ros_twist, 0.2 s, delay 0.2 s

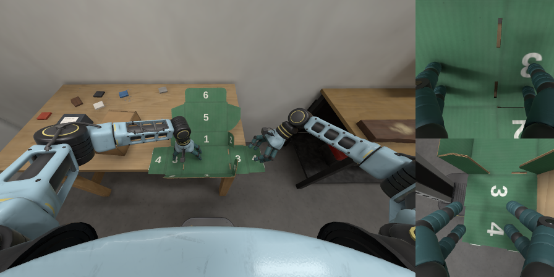R 422 -223 931, -22 54 -81, 98 13 -18, 56, tips 18 -36 131, 19 36 131, -19 36 131, -19 -36 131. L 446 101 865, 0 0 -100, 0 100 0, 112, tips 18 65 131, 19 -65 132, -19 -65 131, -19 64 132. Base. Head 0 56. Camera 126 -1 1493, 56 0 -83, 0 -100 0

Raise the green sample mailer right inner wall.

right_twist: {linear: {x: -0.159, y: -0.090, z: -0.068}, angular: {x: 0.42, y: -1.51, z: 0.76}}
right_gripper: {position: 0.056}
right_thumb: {thumb_x: 0.000, thumb_y: 0.000, thumb_z: 0.000}
right_index: {index_x: 0.000, index_y: 0.000, index_z: 0.000}
right_middle: {middle_x: 0.000, middle_y: 0.000, middle_z: 0.000}
right_ring: {ring_x: 0.000, ring_y: 0.000, ring_z: 0.000}
left_twist: {linear: {x: 0.005, y: -0.003, z: -0.007}, angular: {x: 0.00, y: 0.00, z: 0.00}}
left_gripper: {position: 0.097}
left_thumb: {thumb_x: 0.005, thumb_y: 0.002, thumb_z: -0.001}
left_index: {index_x: 0.000, index_y: 0.000, index_z: 0.000}
left_middle: {middle_x: 0.000, middle_y: 0.000, middle_z: 0.000}
left_ring: {ring_x: 0.000, ring_y: 0.005, ring_z: -0.004}
cmd_vel: {linear: {x: 0.000, y: 0.000}, angular: {z: 0.00}}
head: {pan: 0.00, tilt: 0.00}
